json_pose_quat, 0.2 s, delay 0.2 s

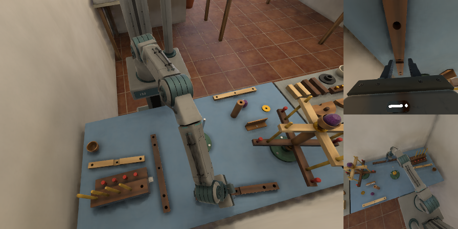R 745 220 46, 5 57 -82, -100 8 -1, 41. Base. Camera 767 -11 799, -53 9 -84, 24 97 -5
{"arm": {"position": [0.745, 0.220, 0.046], "rotation": [0.222, -0.650, 0.699, 0.201], "gripper": 0.041}, "base": [0.000, 0.000, 0.000]}

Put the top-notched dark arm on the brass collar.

{"arm": {"position": [0.748, 0.220, 0.028], "rotation": [0.228, -0.631, 0.715, 0.195]}}
